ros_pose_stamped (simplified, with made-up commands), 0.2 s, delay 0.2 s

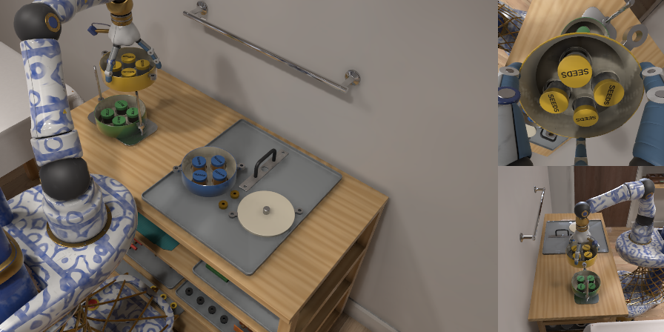R 487 274 249, 0 0 -100, 99 17 0, 142, tips 0 -90 141, 79 45 141, -79 45 140. Base. Camera -299 -773 1121, 57 41 -71, 63 -78 5
pose: {position: {x: 0.4871, y: 0.2744, z: 0.2493}, orientation: {x: 0.646, y: 0.763, z: -0.001, w: 0.000}}
gripper: {position: 0.1421}
thumb: {thumb_x: 0.0000, thumb_y: -0.0901, thumb_z: 0.1412}
index: {index_x: 0.0791, index_y: 0.0454, index_z: 0.1406}
middle: {middle_x: -0.0788, middle_y: 0.0454, middle_z: 0.1405}
base: {forward: 0.0000, left: 0.0000, turn_left: 0.000}

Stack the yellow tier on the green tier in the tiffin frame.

pose: {position: {x: 0.4661, y: 0.3191, z: 0.2419}, orientation: {x: 0.676, y: 0.737, z: 0.000, w: -0.003}}
thumb: {thumb_x: 0.0000, thumb_y: -0.0725, thumb_z: 0.1476}
index: {index_x: 0.0523, index_y: 0.0303, index_z: 0.1502}
middle: {middle_x: -0.0527, middle_y: 0.0304, middle_z: 0.1499}
base: {forward: 0.0000, left: 0.0001, turn_left: 0.000}
